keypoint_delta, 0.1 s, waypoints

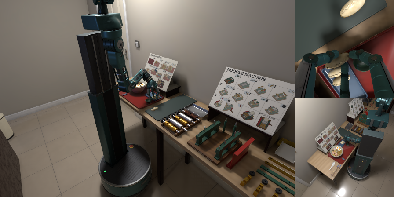R 21 768 1347, 14 97 -19, -90 20 40, 27, tips 0 -24 152, 17 10 152, -19 11 152. Base. Camera 836, -2 50 87, 100 5 0

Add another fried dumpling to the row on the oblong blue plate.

R480502575498496494525494480t500503499i497498499m502496498 B501500500
